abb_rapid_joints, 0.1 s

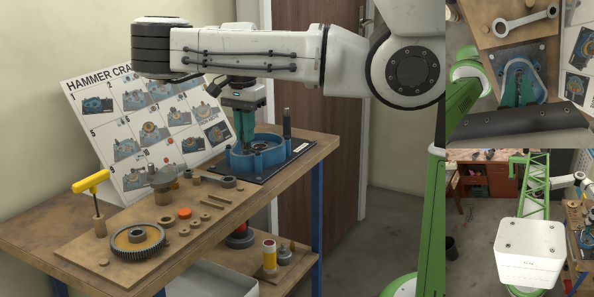R joints 61 94 99 95 -93 -80 18, 168 -452 949, 0 0 -100, 12 -99 0, 12. Torso joints 408. Base. Camera 983 283 1376, -65 -65 -38, -68 73 -7
MoveAbsJ [61.4,93.5,99.3,94.8,-92.9,-80.5,17.7], vmax, fine, tool0;
g_MoveTo 11.8;
Set_torso [408.0];
Set_base [0.0,0.0,0.0];

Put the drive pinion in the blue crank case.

MoveAbsJ [61.4,93.0,99.6,94.7,-92.4,-80.2,17.7], vmax, fine, tool0;
g_MoveTo 0.0;
Set_base [0.1,0.0,0.0];
